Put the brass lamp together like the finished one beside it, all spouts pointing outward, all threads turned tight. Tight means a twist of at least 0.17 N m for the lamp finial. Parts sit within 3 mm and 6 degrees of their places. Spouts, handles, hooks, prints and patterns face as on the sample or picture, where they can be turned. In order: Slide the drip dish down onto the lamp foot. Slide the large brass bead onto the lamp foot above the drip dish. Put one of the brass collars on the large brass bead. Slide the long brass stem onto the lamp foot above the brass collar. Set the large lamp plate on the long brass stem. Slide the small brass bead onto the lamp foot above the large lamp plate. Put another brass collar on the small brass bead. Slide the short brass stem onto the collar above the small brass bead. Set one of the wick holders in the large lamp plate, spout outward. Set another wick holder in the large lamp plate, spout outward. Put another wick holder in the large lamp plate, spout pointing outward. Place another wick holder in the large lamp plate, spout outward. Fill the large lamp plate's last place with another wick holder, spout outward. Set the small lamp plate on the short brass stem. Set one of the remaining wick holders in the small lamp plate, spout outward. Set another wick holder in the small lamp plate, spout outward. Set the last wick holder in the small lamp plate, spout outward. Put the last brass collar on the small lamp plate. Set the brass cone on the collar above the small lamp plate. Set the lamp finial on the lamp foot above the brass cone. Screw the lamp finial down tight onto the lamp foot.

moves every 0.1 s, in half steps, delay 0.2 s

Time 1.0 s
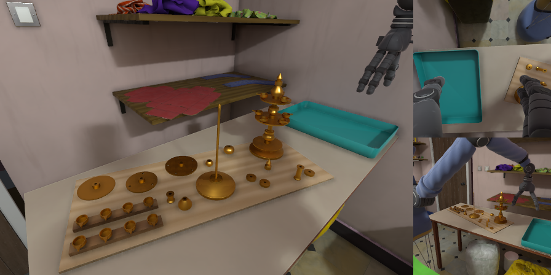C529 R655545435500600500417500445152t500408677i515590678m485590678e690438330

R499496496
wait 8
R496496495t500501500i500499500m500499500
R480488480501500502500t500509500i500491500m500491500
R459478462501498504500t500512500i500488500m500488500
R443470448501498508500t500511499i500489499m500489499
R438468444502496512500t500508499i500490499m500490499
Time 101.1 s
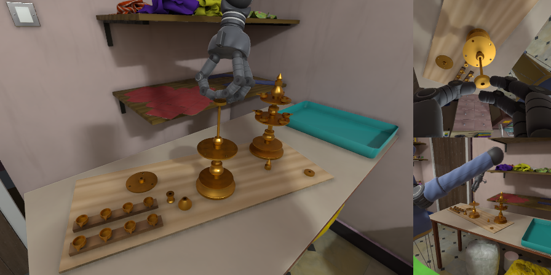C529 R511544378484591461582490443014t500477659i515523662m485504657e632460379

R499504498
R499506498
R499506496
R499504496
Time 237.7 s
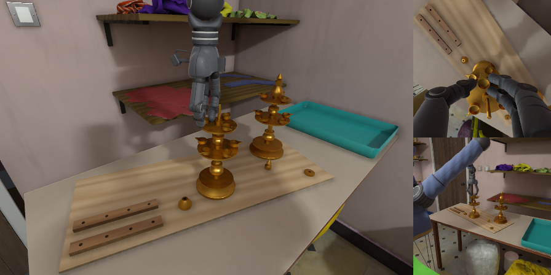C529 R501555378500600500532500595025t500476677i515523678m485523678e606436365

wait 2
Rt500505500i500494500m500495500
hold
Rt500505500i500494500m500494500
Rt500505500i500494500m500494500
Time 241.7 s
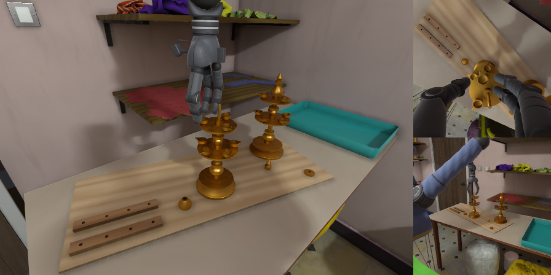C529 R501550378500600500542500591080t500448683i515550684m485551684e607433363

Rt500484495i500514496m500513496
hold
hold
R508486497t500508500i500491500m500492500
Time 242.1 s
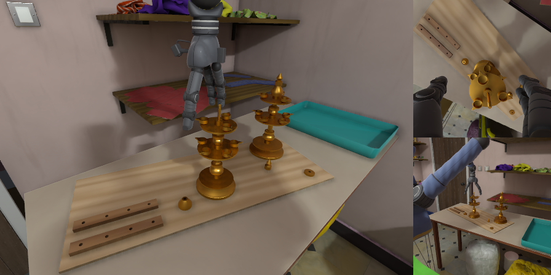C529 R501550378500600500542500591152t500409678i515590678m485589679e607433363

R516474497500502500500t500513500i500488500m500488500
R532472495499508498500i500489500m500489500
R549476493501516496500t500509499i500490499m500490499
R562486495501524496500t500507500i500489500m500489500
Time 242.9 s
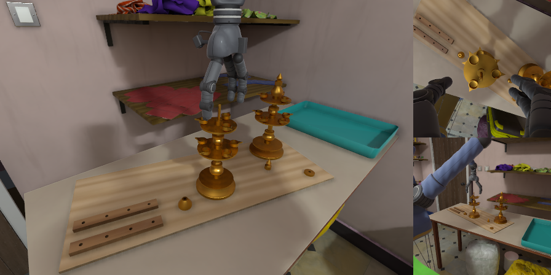C529 R518545378503600498561500579119t500426677i515568678m485568678e623433362

R567508497495540491500t500508500i500488500m500489500e548518509
R568510499495542491500t500509500i500488500m500489500e548524510
R566514500495544493500t500509500i500488496m500488497e551528512
R565516502494548494500t500509500i500488490m500488492e555532512
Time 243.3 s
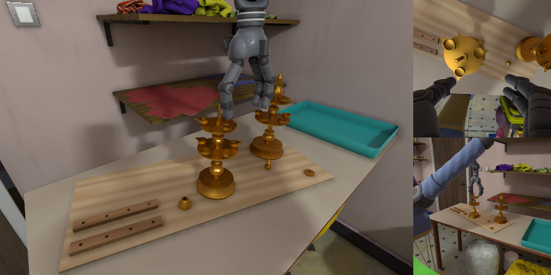C529 R533547377507600494582498557096t500435677i515554678m485554678e634437363

R565518502492548494500t500509500i500487483m500488486
R563524503492548494500t500509500i500489486m500488485
R561528506492548494500t500511494i500497493m500496493
R560532506492550494500t500512489i500497497m500497495
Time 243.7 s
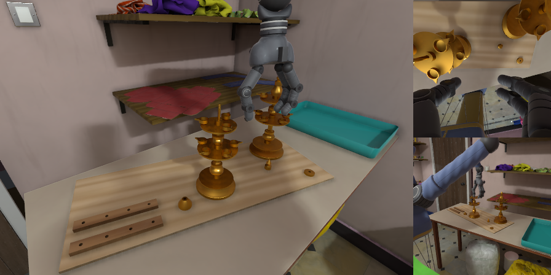C529 R549552378506599484598497520065t500448677i515535663m485536665e648445365

R558534507490550497500t500512485m500498498e567554508
R554538508490550497500t500511488i500501499m500501499
R552542509491548499500t500508498i500495498m500496498
R548548510492548501500t500497502i500499500m500499499
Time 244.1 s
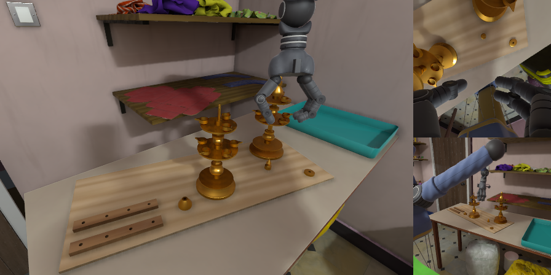C529 R562560380501597476598494482047t500464662i515533660m485533661e664456367

R546550509492548501500t500499497
R544550510492548501500t500501495e574574493
R542550511492546503500t500504497i500497499m500496499e574574486
R541550513492544503500t500510497i500491497m500491497
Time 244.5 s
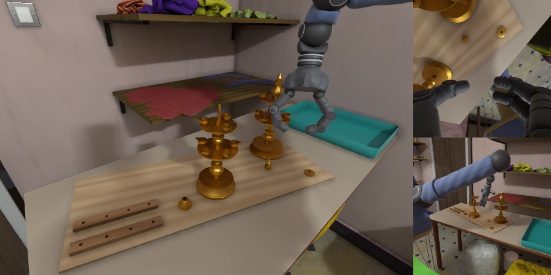C529 R571571382492595471587493452045t500464661i515531660m485532660e681473366

R540552516495542504500t500501499i500501500m500500501
R540552516495540504500e574604480
R540550518495538504500t500496501e572602475
R542550521495538504500e564600471
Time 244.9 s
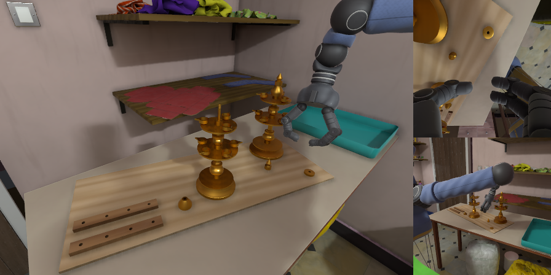C529 R580583386479593470567491426035t500470658i515528659m485528659e697492362

R540546522498534505500
R538546523498528505500m500501500
R533544522499522503500e537562474
R528542518500514500500e526548482
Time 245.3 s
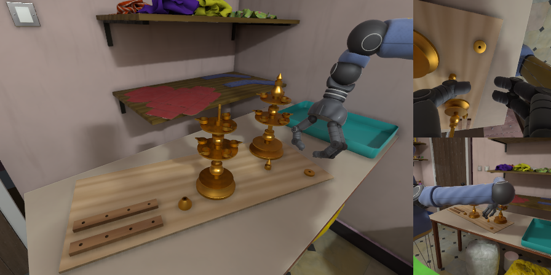C529 R589594391468591474545490411041t500467659i515531660m485531660e709510355

R524544515e517530488
R513538508e507518495
R506528504e500512500
R502516499
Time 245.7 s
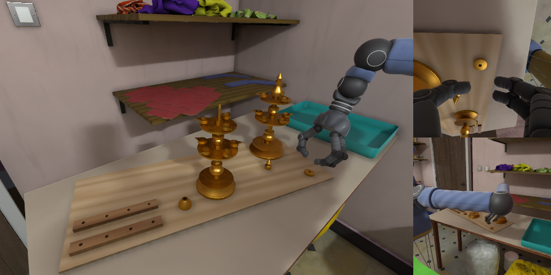C529 R595604395465591476537489408042t500467659i515532660m485532660e712517353

hold
hold
hold
hold
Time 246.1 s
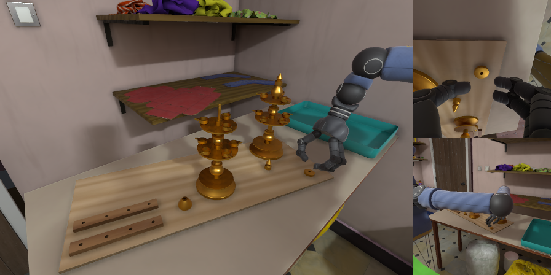C529 R595607395466591476537490408042t500467659i515532660m485532660e712518352

hold
R501516497
R501536497
R501536497
R499524498
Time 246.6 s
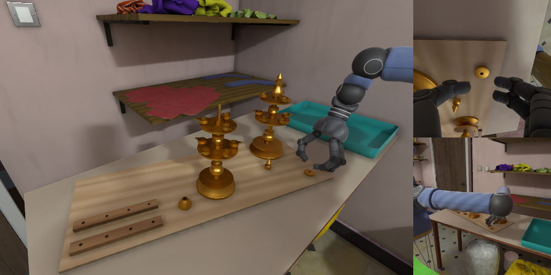C529 R595610395466591476537490408042t500467659i515532660m485532660e712518353

R499510498
hold
hold
hold
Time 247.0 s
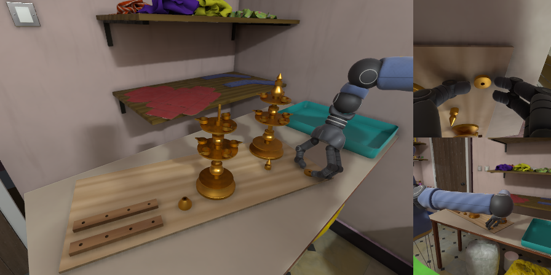C529 R595615395466591476537490408042t500467659i515532660m485532660e712519353

hold
Rt500506500i500496501m500495500
hold
Ri500495500m500495500
Rt500503500i500495500m500495500
Ri500495500m500495500
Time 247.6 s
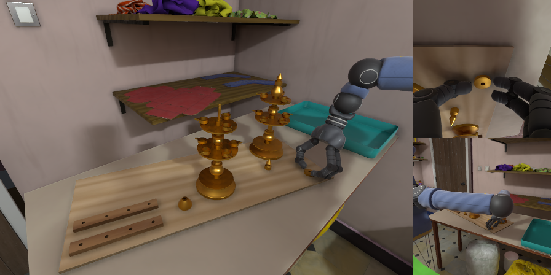C529 R595615395466591476537490408034t500472659i515528660m485528660e712519353

Rt500502500i500495500m500495500
Rt500503500i500495500m500495500
Rt500503500i500495500m500495500
Rt500499500i500500499m500495500
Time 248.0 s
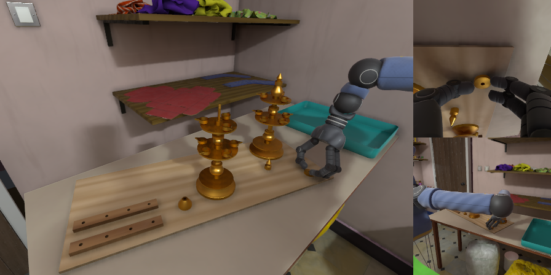C529 R595615395466591476537490408026t500474659i515523660m485522660e712519353

Rm500495500
Ri500500499m500495500
Rt500499499m500495500
Rm500495499
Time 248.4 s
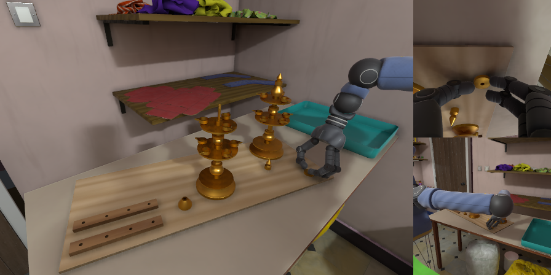C529 R595615395466591476537490408023t500474659i515523660m485516660e712519353

Rm500495500
Rm500495500
Rm500495500
Rt500505499i500497499m500499499
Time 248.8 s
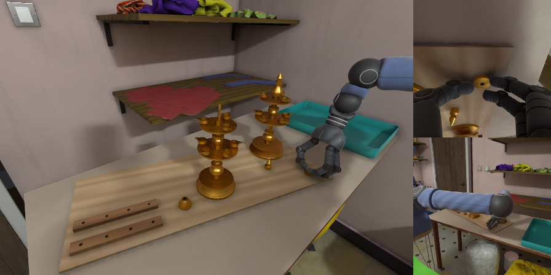C529 R595615395466591476537490408021t500473658i515523660m485511660e712519353

Rt500506500i500497500m500498500
Rt500507500i500495500
Rt500503499i500497498m500498499
Rt500505497i500494497m500497498
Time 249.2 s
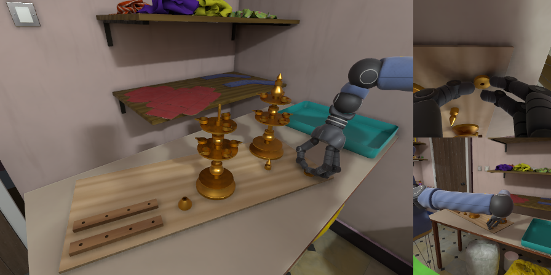C529 R595615395466591476537490408017t500476659i515523661m485508660e712519353

Rt500507496i500491495m500495497
R499492498
R499482496t500508497i500490496m500496499
R499472496
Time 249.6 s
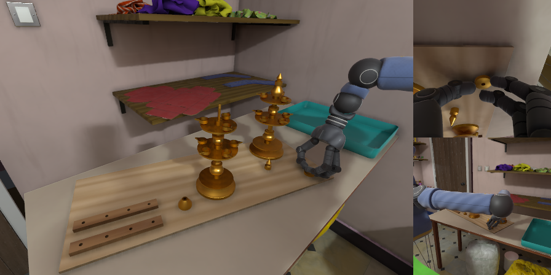C529 R595615395466591476537490408015t500477659i515524661m485504658e712519353

R501468497t500509496i500489496m500498500
R499474498
hold
hold
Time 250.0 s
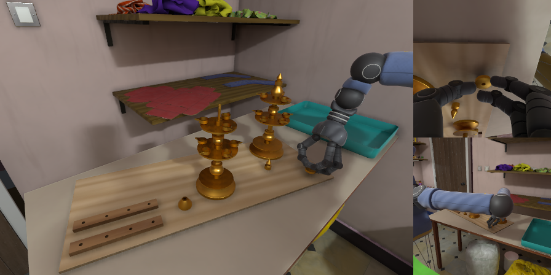C529 R595610395466591476537490408012t500478659i515525662m485501657e712519352

hold
R491472493
R478448487500498500500
R455434476500494500500
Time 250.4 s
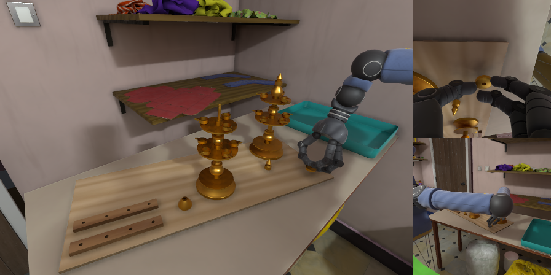C529 R595607395466591476537490408012t500478659i515525662m485500657e712518353

R435432468500492500500t500507496i500487494
R423432468500490500500e456452537
R419434469498488501500e448444540
R420432473498488501500
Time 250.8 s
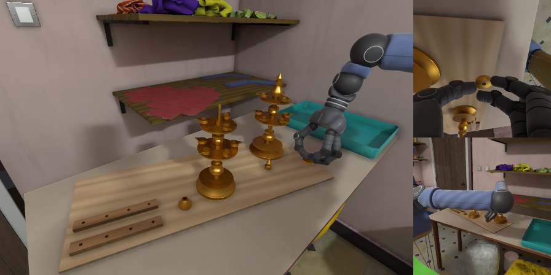C529 R584595390467591475541490409012t500478659i515525662m485500657e705510359

R421428479498488501500
R422426483500486500500
R421426488501486502500
R419428488499486503500e432444530
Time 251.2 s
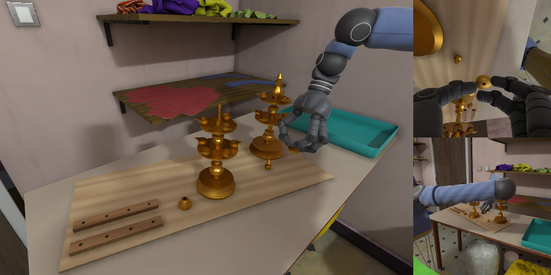C529 R565578386470591471551490414012t500478659i515525662m485500657e691497368

R419430486498486501500e425440529
R416432485500486500500e420442526
R416434483500486500500e421448524
R417432483501488502500e422450519
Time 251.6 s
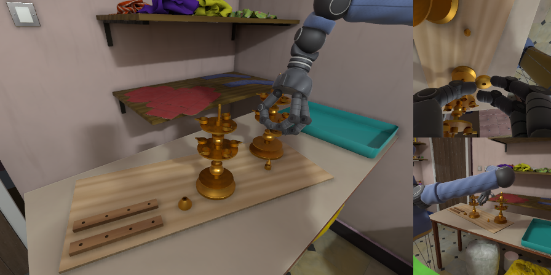C529 R549565384473591468559489420012t500478659i515525662m485500657e673483375

R419432482501488502500e422452515
R422430483500488500500e421452511
R423428485500490500500e423436498
R425430486501492502500e428428488
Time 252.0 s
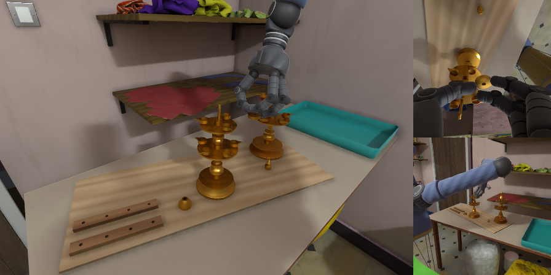C529 R531551381476591466566490426012t500478659i515525662m485500657e655471378

R430436489501494502500e437444491
R444464490e448474502
R457492492e462494507
R477502495
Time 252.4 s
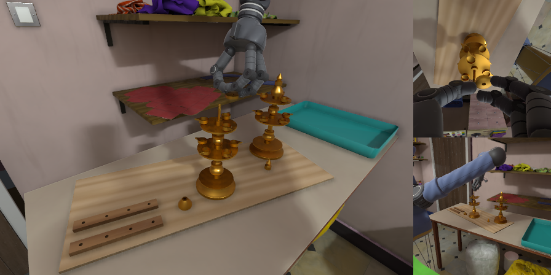C529 R514537379478591465570490430012t500478659i515525662m485500657e640458377

hold
R501496496
hold
hold
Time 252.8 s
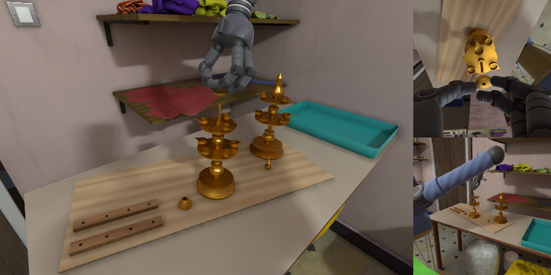C529 R511537379478591465570490430012t500478659i515525662m485500657e638458377

hold
R500508500
R503518503
R503522503
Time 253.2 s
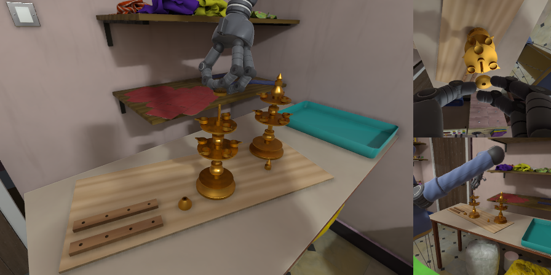C529 R511538379478591465570490430012t500478659i515525662m485500657e638459378

R502520499
R497516492
R494510489
R495506493500500500500
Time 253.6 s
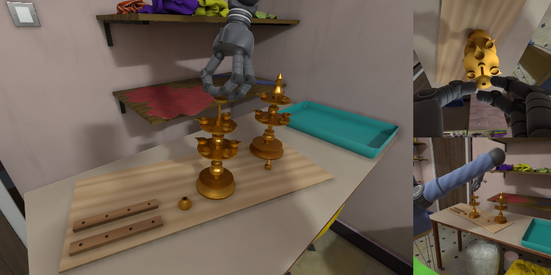C529 R511543379477591465570490430012t500478659i515525662m485500657e638462379

R499504496
R501504497
R501504497
R499504496
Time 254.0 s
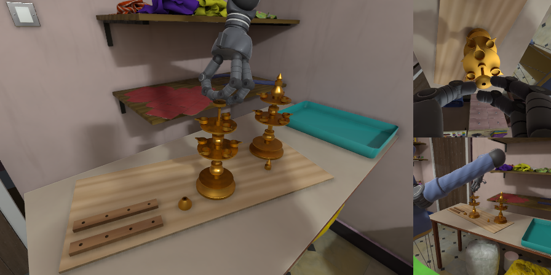C529 R511545379477591464570490430012t500478659i515525662m485500657e638463380

R499506496
hold
Rt500506497i500487493
hold
